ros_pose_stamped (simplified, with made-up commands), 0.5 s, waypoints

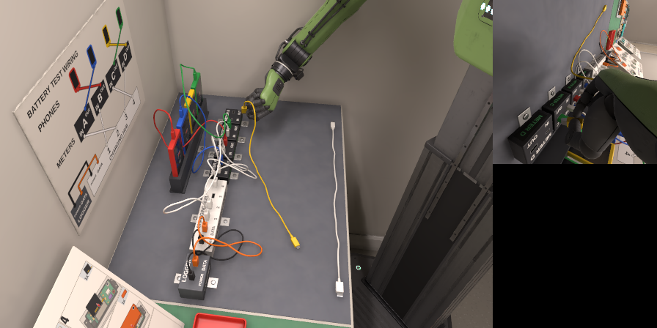R 215 -532 74, 70 -47 -54, 46 87 -16, 0, tips 18 36 107, 19 55 108, 7 45 64, -10 42 56. Base. Camera 692 256 824, -36 -59 -73, -85 52 0
pose: {position: {x: 0.2149, y: -0.5317, z: 0.0744}, orientation: {x: 0.174, y: 0.861, z: -0.184, w: 0.440}}
gripper: {position: 0.0000}
thumb: {thumb_x: 0.0177, thumb_y: 0.0356, thumb_z: 0.1067}
index: {index_x: 0.0190, index_y: 0.0552, index_z: 0.1079}
middle: {middle_x: 0.0066, middle_y: 0.0448, middle_z: 0.0636}
ring: {ring_x: -0.0102, ring_y: 0.0420, ring_z: 0.0559}
base: {forward: 0.0000, left: 0.0000, turn_left: 0.000}

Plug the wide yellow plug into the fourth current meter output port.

pose: {position: {x: 0.2580, y: -0.4159, z: 0.1447}, orientation: {x: 0.232, y: 0.817, z: 0.095, w: 0.520}}
thumb: {thumb_x: 0.0189, thumb_y: 0.0441, thumb_z: 0.1021}
index: {index_x: 0.0205, index_y: 0.0465, index_z: 0.1029}
middle: {middle_x: 0.0066, middle_y: 0.0449, middle_z: 0.0635}
ring: {ring_x: -0.0102, ring_y: 0.0421, ring_z: 0.0558}
